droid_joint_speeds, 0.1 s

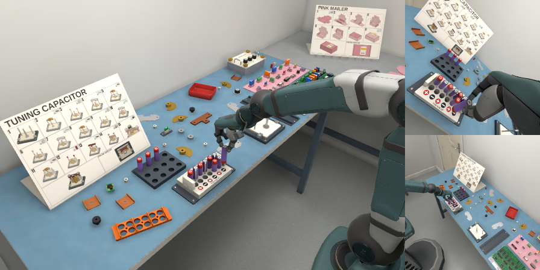R joints 18 1 122 20 -4, 516 -136 159, -1 -4 -100, 96 -26 0, 7, tips 15 31 124, 15 62 125, 7 44 71. Torso joints 564. Base. Camera 183 582 797, 40 -69 -60, -85 -52 3

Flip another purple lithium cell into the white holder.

[-0.08, -0.01, 0.03, 0.00, 0.13, 0.96, 0.000, 0.000, 0.000, 0.000, 0.000, 0.000, 0.000, 0.000, 0.000, 0.000, 0.000, 0.000, 0.00]
